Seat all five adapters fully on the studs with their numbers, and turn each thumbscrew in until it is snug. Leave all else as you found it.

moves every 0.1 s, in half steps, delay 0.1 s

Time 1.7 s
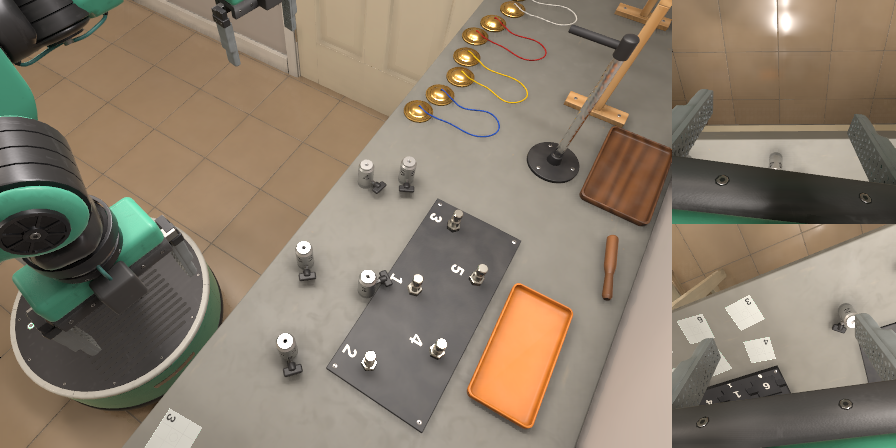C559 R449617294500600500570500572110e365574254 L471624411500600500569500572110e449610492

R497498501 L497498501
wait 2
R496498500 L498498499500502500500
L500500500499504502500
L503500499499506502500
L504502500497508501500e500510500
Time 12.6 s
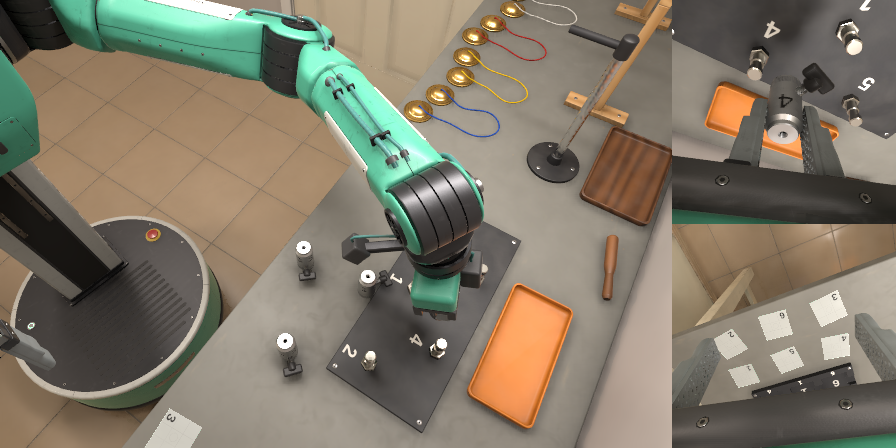C559 R417617269500600500570500572110e333577233 L537644303525597497511500599027e484613387

L506496464500448500500
R497498501 L503496480500472500500
hold
hold
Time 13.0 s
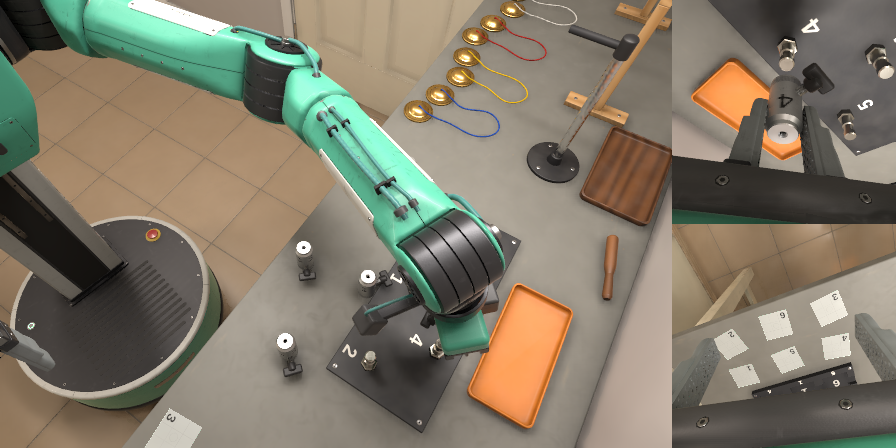C559 R417617269500600500570500572110e333577233 L538644298525597504487500599027e480610376

L498498503498500499500
hold
hold
hold
hold
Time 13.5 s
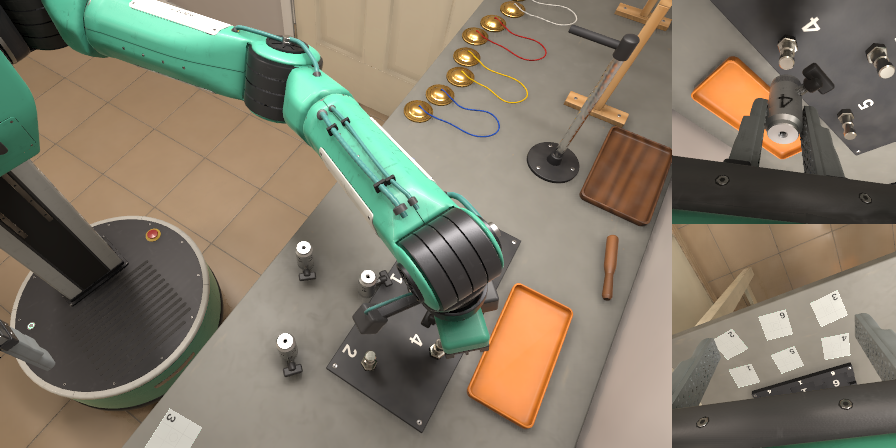C559 R417617269500600500570500572110e332577233 L538644298525597503487500599027e480611377

R496496502
hold
hold
hold
L494512499
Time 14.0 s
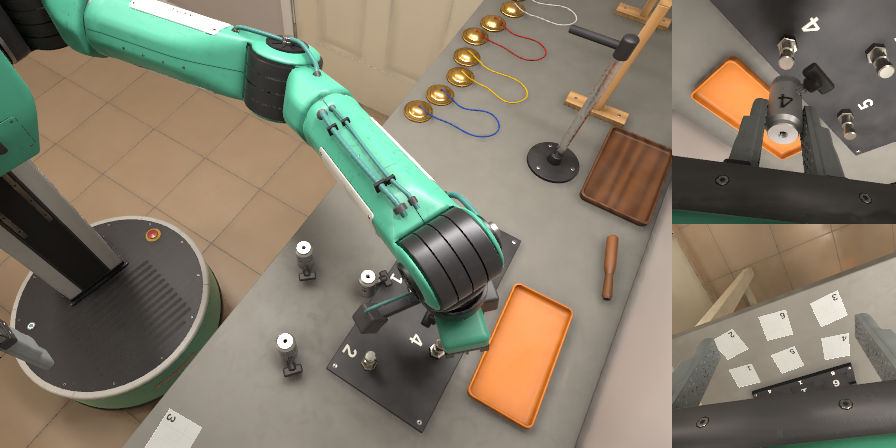C559 R417616269500600500570500572110e332577233 L538644298525597503487500599027e480611377

L491528499
L491530499
L496524500
L497518501
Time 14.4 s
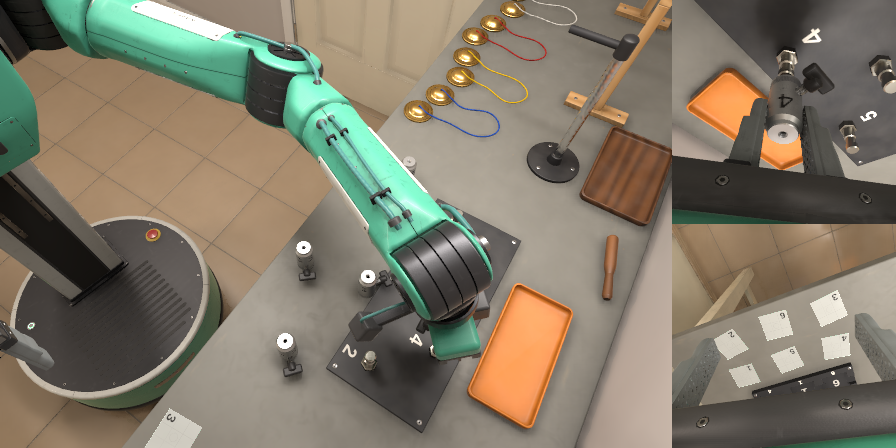C559 R417616269500600500570500572110e332577233 L538650298525597503487500599027e480614377

L497514501
L496514502
L496518502
L496522502
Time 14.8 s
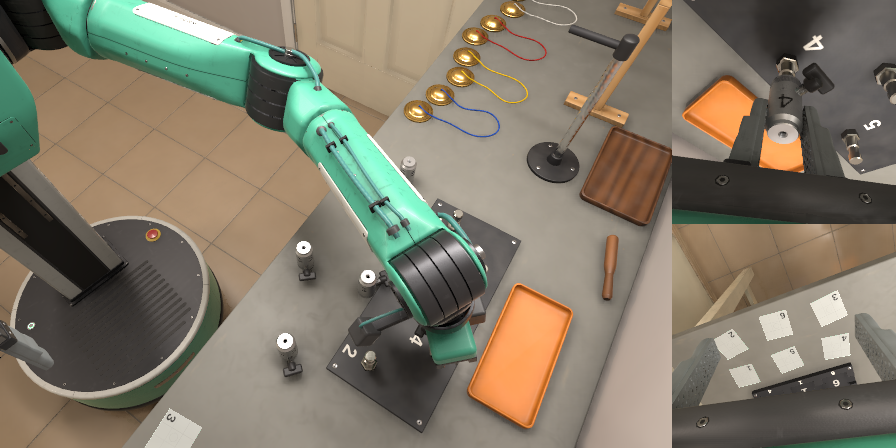C559 R417616269500600500570500572110e332577233 L537655297526597503487501599027e480617378

L496524502
L496526502
L496524502
L496512502
